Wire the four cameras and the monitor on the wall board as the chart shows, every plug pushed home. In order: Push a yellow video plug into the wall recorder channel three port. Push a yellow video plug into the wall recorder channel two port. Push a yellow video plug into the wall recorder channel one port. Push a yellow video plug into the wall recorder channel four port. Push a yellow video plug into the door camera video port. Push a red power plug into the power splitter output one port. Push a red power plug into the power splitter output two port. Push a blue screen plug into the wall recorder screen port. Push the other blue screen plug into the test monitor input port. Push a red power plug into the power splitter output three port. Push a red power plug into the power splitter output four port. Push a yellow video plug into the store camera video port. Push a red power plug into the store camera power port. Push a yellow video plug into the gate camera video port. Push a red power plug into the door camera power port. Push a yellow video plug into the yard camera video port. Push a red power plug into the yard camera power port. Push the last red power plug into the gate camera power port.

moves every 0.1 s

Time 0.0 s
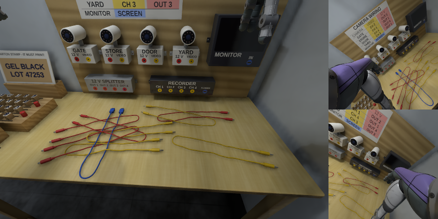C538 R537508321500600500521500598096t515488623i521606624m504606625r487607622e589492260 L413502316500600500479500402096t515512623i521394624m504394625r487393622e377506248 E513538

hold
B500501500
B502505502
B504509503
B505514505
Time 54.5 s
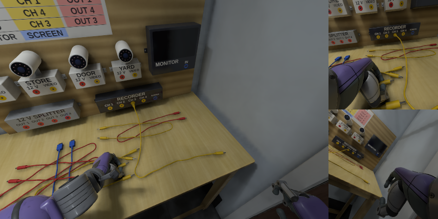C543 R572607278494582557492443582018t517524606i517570608m506543575r490540566e559575161 L456628309538589524553500415000t518466606i519445607m507457572r490459564e394585226 E500543

Lt501489495i502510495m500500497r500500497
Lm500500497
L499501500m500500497r500500497
hold
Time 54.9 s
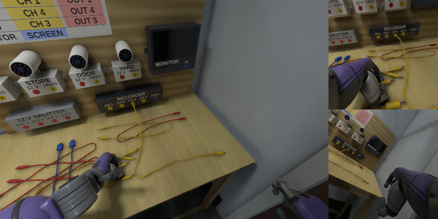C543 R572607278494582557492443582018t517524606i517570608m506543575r490540566e559575161 L455628310538589524553500415000t518465606i519445608m507457568r490459560e394585226 E500543

Li502511494m500500497r500499497
L499498500
L499490500m500500497r500499497
L500482500t501491496i502509495e494493506
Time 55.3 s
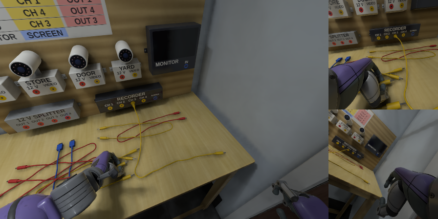C543 R572607278494582557492443582018t517524606i517570608m506543575r490540566e559575161 L455626309538589524553500415000t518466606i519445608m507457565r490458558e394585226 E500543

L500478500t500494497i501506497m500499498r500499498e493492508
L500478500t501495498
L500488500i500505497m500499499
Lm500499499
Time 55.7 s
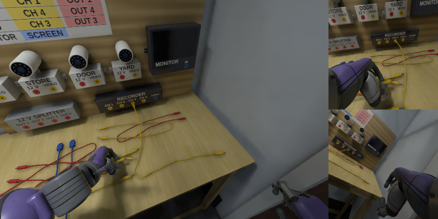C543 R572607278494582557492443582018t517524606i517570608m506543575r490540566e559575161 L455619309538589524553500415001t518466607i519445608m507456563r490457556e392582228 E500543

L500500500t500494497
hold
L500497500500500499500
L500488502499499498500
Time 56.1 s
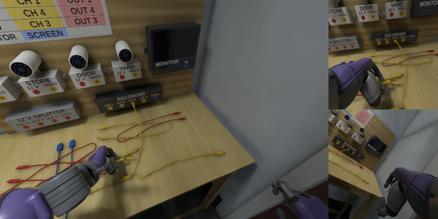C543 R572607278494582557492443582018t517524606i517570608m506543575r490540566e559575161 L455618309539589524553500415001t517466606i519444608m507455563r490457556e391582228 E500543

L499482507498496494500
L498486514495491487500
L498491520493487482500
L497493524491485479500
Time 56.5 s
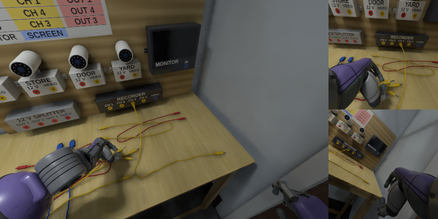C543 R572607278494582557492443582018t517524606i517570608m506543575r490540566e559575161 L455612315551583524561484423001t517466606i519444608m507455563r490457556e393583232 E500543

L497494525491484477500i501507496
L497494524491484477500t501493497e509507510
L497494524492484478500t501491496i502509495e510507511
L498494524492484478500t501490495i502510495e512509511
